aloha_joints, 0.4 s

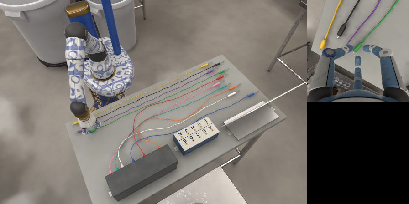R joints 24 27 -6 113 -1 46 -36, 402 -204 926, -11 0 -99, 98 13 -11, 30, tips 0 -23 147, 20 12 146, -20 12 147. Torso joints 554. Base. Camera 1084 -131 2007, -51 24 -83, 47 88 -4
[0.424, 0.472, -0.098, 1.964, -0.014, 0.809, -0.635, 0.21, 0.000, -0.023, 0.147, 0.020, 0.012, 0.146, -0.020, 0.012, 0.147, 0.554, 0.000, 0.000, 0.000]

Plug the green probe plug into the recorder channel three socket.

[0.394, 0.537, -0.128, 1.969, 0.018, 0.738, -0.652, 0.16, 0.000, -0.018, 0.145, 0.016, 0.009, 0.144, -0.015, 0.009, 0.145, 0.554, 0.000, 0.000, 0.000]
